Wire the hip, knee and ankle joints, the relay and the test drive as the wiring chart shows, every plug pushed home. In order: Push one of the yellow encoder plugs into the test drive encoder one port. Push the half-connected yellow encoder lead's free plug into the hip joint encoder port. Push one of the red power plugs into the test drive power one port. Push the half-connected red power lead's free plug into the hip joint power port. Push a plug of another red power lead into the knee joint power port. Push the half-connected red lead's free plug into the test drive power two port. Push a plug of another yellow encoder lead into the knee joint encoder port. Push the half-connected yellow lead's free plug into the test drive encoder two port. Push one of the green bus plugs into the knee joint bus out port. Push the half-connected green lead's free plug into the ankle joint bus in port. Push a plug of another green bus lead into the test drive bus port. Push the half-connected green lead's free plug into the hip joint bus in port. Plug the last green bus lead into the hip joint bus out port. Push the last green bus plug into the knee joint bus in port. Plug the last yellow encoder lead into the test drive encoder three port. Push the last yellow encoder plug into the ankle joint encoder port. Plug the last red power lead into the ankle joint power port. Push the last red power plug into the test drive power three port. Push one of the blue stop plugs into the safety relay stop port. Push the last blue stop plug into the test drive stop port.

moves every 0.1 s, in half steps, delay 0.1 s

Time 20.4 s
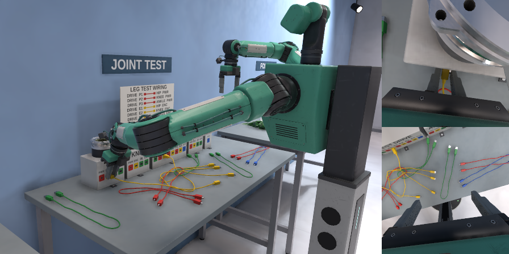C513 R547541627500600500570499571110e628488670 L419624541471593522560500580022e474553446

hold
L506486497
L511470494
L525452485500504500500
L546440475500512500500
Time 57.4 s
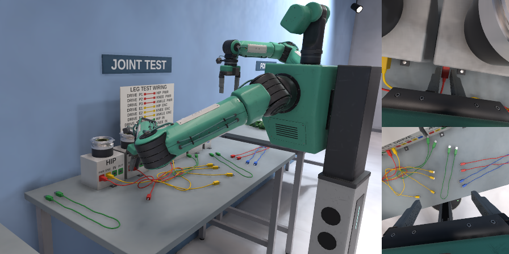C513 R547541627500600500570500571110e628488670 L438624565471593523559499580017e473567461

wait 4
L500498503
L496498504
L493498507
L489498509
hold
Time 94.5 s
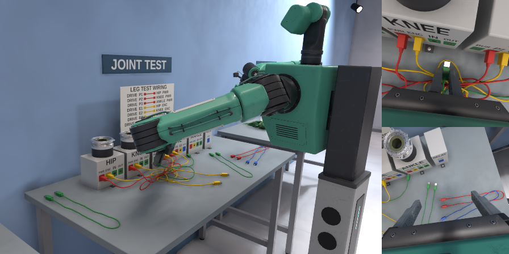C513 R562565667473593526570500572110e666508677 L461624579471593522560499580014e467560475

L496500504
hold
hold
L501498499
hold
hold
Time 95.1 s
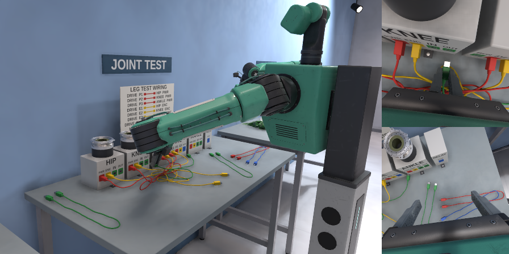C513 R562565667473593526570500572110e666508677 L460624581470593522559500580014e467561476

hold
L503498500
hold
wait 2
L494496503498500496500
L486494506498500493500
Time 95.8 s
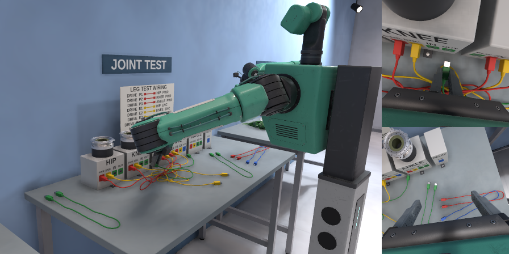C513 R563565667473593526570500572110e666508677 L459624581471593522559499581014e467561476

L483494509
L486496509
L489496509
L487496507500500500500
L489498509
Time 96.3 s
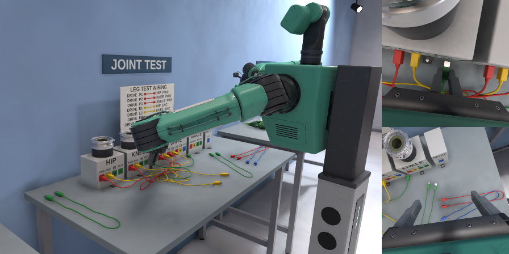C513 R562565667473593526570500572110e666508677 L455624583473594522559498581014e466560478

L489498509
L489498509
L486498509
L487498507
L486498509
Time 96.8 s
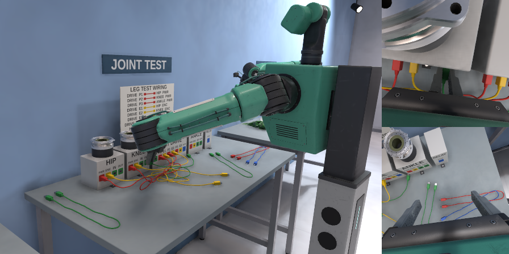C513 R563564666473593526570500572110e666508677 L453624585474594521559498580014e466561481

hold
L493498504
L494498503
L497498500
L500498500
L501498499
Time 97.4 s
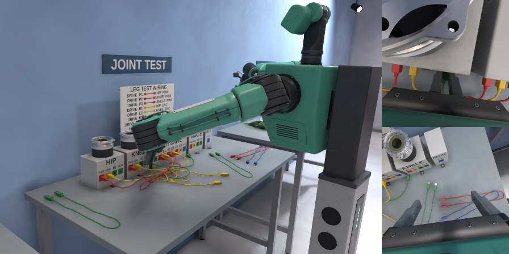C513 R563565667473593526570500572110e666508677 L452624586474594521559498580014e466561481

hold
L501498499
hold
hold
R514498511 L501498499500500500514
R530498529 L503496497500500500508
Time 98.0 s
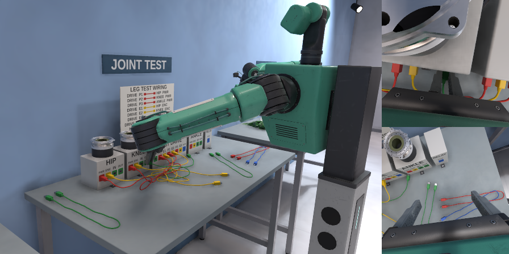C513 R563565667473593526570500572110e667508677 L452624586474594521559498581024e466561481

R555498552 L507482496e496488499
R572498569 L514464494
R587498583e590526472 L531446491
R593498591e590524467 L549442495500502500500
R593498594 L563462533501506501500
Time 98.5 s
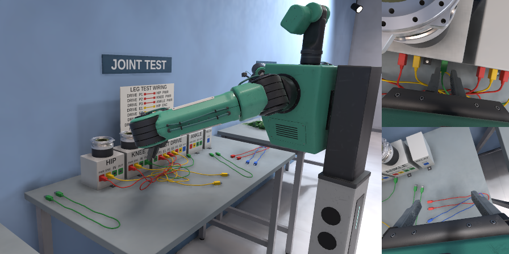C513 R582565686473593525570501572110e689515671 L458614584473594522560498580022e465557479

R591498593501502499500 L570488578501510501500
R585500587 L572506604499512501500
R577500579 L566508607499512501500e513520617
R559498557 L568508606501512501500e518514614
R538496533503500500500 L567506603503512503500e524512611
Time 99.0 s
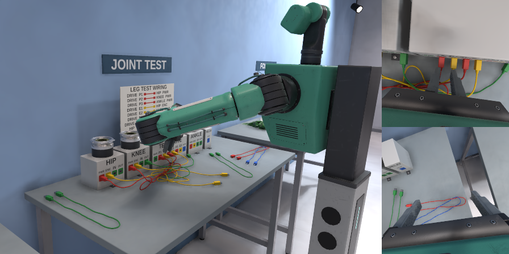C513 R602565708473593525570501571110e704521663 L476614610474594524567499574022e467561505

R517496514 L566508602501512501500
L565508603501510501500
L565508603501510501500
L565508603501512501500e549504602
L559512592503512503500e550502592
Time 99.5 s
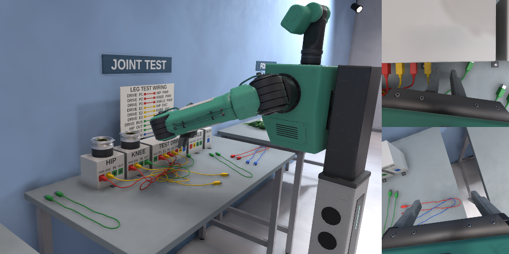C513 R604565710473593526570500571110e705522662 L491617635476593527574500568022e475565528

L550518578503508503500e548506577
L532528547501506501500
L513528521
L503518503
L500506497
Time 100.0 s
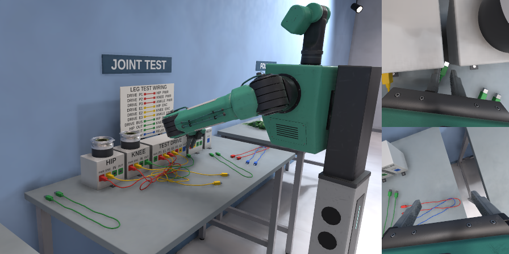C513 R604565710473593526570500571110e705522662 L500623649476593528577501563022e485566544

hold
hold
hold
hold
hold
L498496496
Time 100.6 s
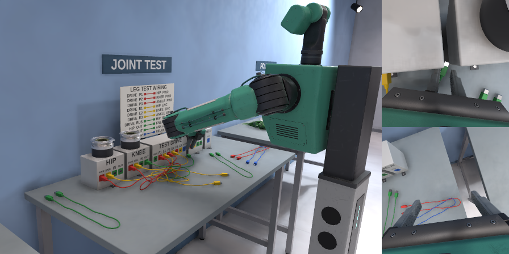C513 R604565710473593526570500571110e705522662 L500623649476593529578500563022e485567544

hold
hold
hold
L500510497500500500511
L500524497
L500538497
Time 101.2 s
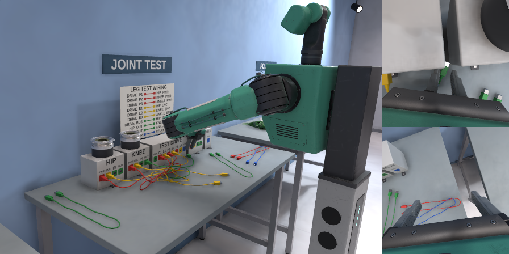C513 R604565710473593526570500571110e705522662 L500624649476593529578500563033e485567544

L498544496501502499500
L500542494
L500528497
L501514499500500500500
L500504497
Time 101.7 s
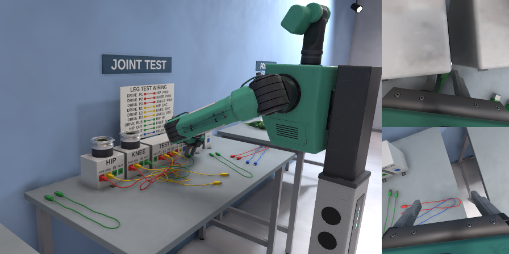C513 R604565710473593526570500571110e705522662 L500634649477593529578500563033e488572543

hold
hold
L500498497500500500467
hold
hold
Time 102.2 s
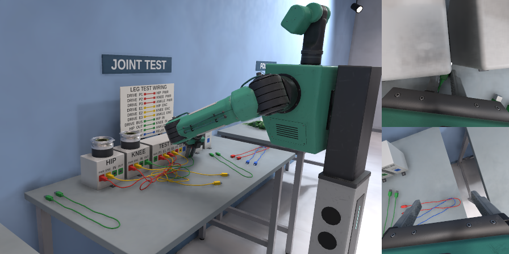C513 R604565710473593526570500571110e705522662 L501634649477593529578500562015e487572543

hold
L498496496
L498480496e496486504
L500460497
L510432501500496500500
L526416505500494500500
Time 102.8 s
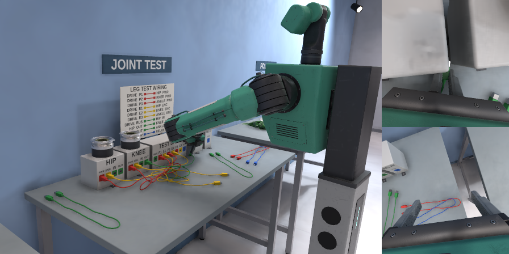C513 R604565710473593526570500571110e705522662 L500629649477593529578500563014e486569544

L560428518500486500500
L596452533501478499500e548486568
L630472549506480497500e570498578
L611500543501474501500e581506575
L569526541501480501500
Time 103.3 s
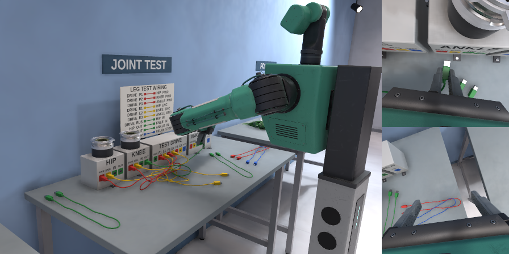C513 R604565710473593526570500571110e705522662 L517617655473593525568500574014e494565556

L516540541500486500500
L484536531
L478520520
L485508510503500500500
L494500503
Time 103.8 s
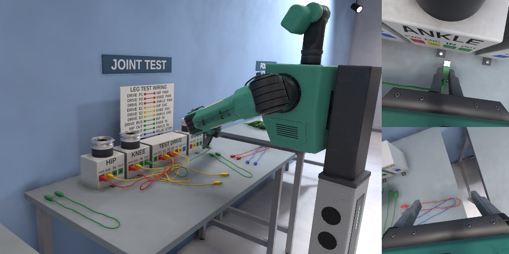C513 R604565710473593526570500571110e705522662 L523624665470593521559501581014e507567565

hold
hold
hold
L493494502499502499500
L486490503500502497500
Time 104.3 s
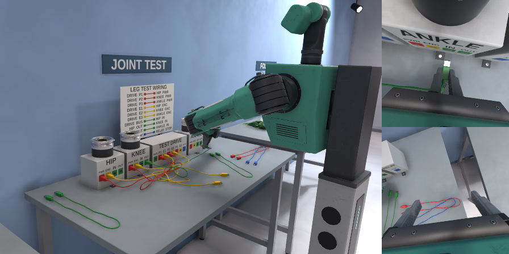C513 R604565710473593526570500571110e705522662 L523625666470593522559500581014e507568565

L483490506500500497500
L485494507
L487496507
L489498506
L489498506
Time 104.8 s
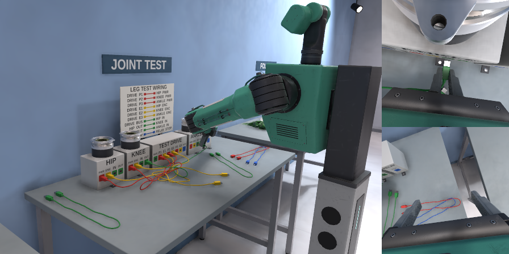C513 R604565710473593526570500571110e705522662 L519624668472593521559500580014e507566566

L487498507
L487498507
L485498507
L485498507
L485498507
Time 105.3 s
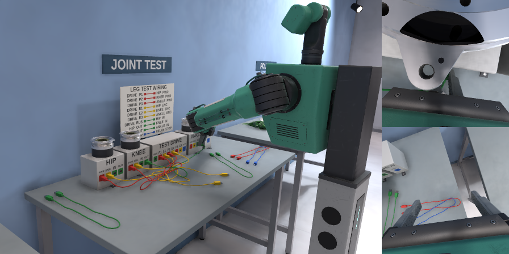C513 R604565710473593527570500571110e705522662 L516624670472594521560500580014e509565568

hold
L492498503
L493498502
L496498499
L497498497
L500498497
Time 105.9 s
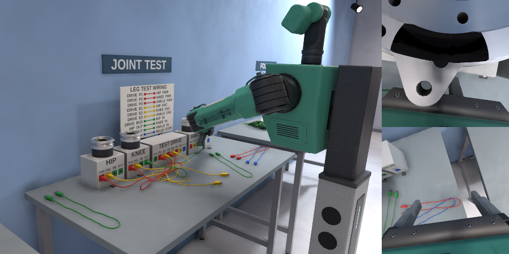C513 R604565710473593526570500571110e705522662 L516624670472594521560500580014e508565568

hold
R501496496
hold
hold
L498498496500500500514
L498498496500500500508
